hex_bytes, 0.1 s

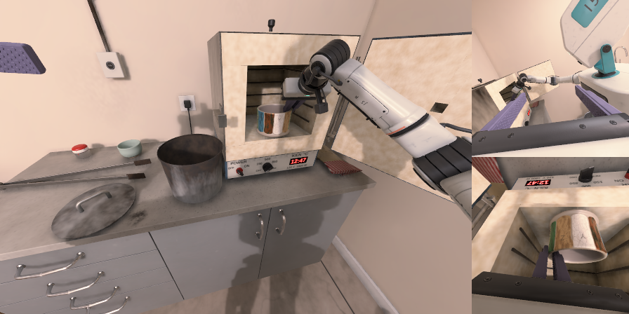R 202 175 607, -1 64 77, -100 1 -2, 12. L -195 17 111, 98 7 18, 17 20 -97, 128. Head -13 33. Camera 449, 0 54 84, 100 0 0

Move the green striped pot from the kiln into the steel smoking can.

8017F77F6800800800FFF800800800800800800000800800
